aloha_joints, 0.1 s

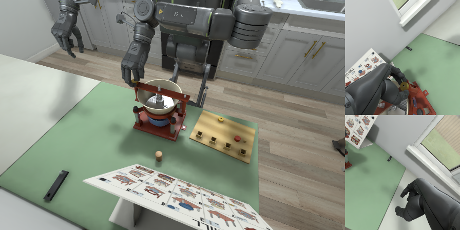R joints 98 88 -87 125 71 -67 41, 413 -374 231, 0 0 -100, 100 -1 0, 16, tips 15 25 124, 15 69 125, 7 44 74, -10 40 66, -21 39 60. L joints 95 8 -90 100 55 -87 88, 463 -85 202, 0 0 -100, -99 11 0, 19, tips 15 -30 124, 24 -64 125, 6 -63 124, -10 -40 63, -21 -39 57. Torso joints 272. Base. Camera 866 191 562, -62 -19 -76, -32 95 3
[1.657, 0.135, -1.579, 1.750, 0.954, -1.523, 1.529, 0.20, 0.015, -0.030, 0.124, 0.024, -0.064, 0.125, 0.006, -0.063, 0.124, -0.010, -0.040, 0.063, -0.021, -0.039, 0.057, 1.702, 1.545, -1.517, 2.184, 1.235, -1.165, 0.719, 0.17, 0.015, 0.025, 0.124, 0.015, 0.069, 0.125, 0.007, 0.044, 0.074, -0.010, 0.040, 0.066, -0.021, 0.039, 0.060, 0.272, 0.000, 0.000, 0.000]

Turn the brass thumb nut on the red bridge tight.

[1.668, 0.190, -1.586, 1.777, 0.978, -1.397, 1.367, 0.04, 0.016, -0.038, 0.122, 0.023, -0.059, 0.124, 0.006, -0.060, 0.123, -0.010, -0.040, 0.061, -0.021, -0.040, 0.055, 1.706, 1.544, -1.514, 2.185, 1.239, -1.170, 0.719, 0.17, 0.015, 0.025, 0.124, 0.016, 0.068, 0.125, 0.006, 0.044, 0.074, -0.010, 0.040, 0.066, -0.021, 0.039, 0.060, 0.271, 0.000, 0.000, 0.000]
